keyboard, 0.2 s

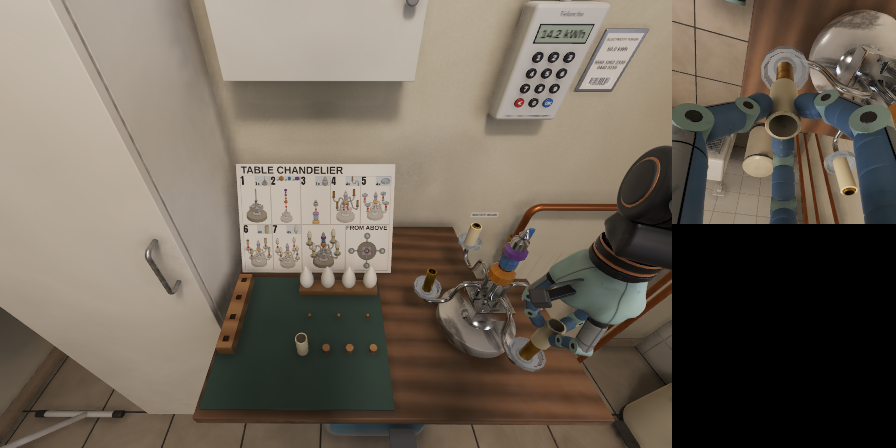R 329 399 220, 2 100 2, 26 -2 97, 20, tips 0 -18 146, 15 9 146, -16 9 146. Base. Head 0 41. Camera 636, 0 66 75, 100 0 0

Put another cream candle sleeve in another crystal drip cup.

> f12 w1 x15
